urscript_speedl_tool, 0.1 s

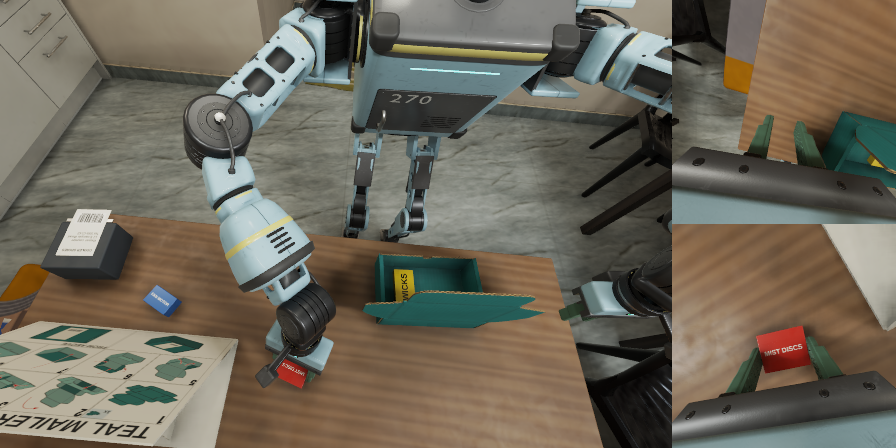R -54 679 44, -14 94 -31, -92 -1 40, 59. L 481 567 129, 1 100 -1, -100 1 2, 30. Base. Camera 1497, 4 87 48, 100 -4 0

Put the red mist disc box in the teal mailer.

speedl(in_tool([0.036, 0.000, -0.098, 0.00, 0.00, 0.00]), a=5) # right
rq_move(127) # right
speedl(in_tool([0.000, 0.000, 0.000, 0.00, 0.00, 0.00]), a=5) # left
rq_move(186) # left
set_base([0.000, 0.000, 0.00])
